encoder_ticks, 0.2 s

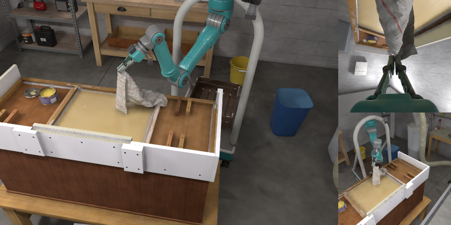R joints 21 57 99 -25 -109 7, 964 -351 1241, 46 -60 -65, 75 66 -7, 2. Camera 2028 219 2016, -72 -22 -66, -31 95 2
2286,2695,3177,1768,802,2133,2

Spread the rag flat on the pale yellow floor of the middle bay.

2303,2712,3112,1753,826,2232,0
